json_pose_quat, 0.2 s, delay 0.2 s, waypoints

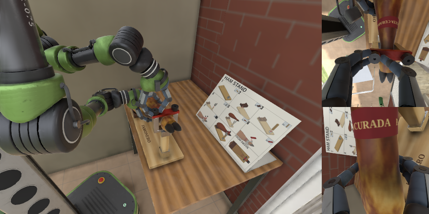R 408 -205 193, 58 -51 -64, -70 8 -70, 78, tips 0 -43 145, 12 50 147, -12 56 146. L 302 -301 305, 0 0 -100, 81 -59 0, 19, tips 0 19 145, 12 -17 146, -12 -17 146. Base. Camera -18 -585 646, 62 50 -61, 63 -78 0
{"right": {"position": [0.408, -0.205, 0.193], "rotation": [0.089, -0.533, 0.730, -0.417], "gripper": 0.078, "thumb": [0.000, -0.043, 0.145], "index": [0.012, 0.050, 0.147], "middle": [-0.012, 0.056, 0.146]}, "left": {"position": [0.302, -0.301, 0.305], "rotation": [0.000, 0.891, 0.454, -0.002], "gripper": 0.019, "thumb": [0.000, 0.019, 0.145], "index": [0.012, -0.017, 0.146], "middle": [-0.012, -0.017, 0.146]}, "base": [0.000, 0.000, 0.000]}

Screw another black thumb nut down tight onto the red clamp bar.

{"right": {"position": [0.405, -0.204, 0.197], "rotation": [0.084, -0.530, 0.735, -0.414], "gripper": 0.064, "thumb": [0.000, -0.014, 0.139], "index": [0.012, 0.019, 0.143], "middle": [-0.012, 0.021, 0.143]}, "left": {"position": [0.304, -0.302, 0.317], "rotation": [-0.001, 0.872, 0.489, -0.002], "gripper": 0.032, "thumb": [0.000, 0.027, 0.145], "index": [0.012, -0.025, 0.146], "middle": [-0.012, -0.025, 0.146]}, "base": [0.000, 0.000, 0.001]}
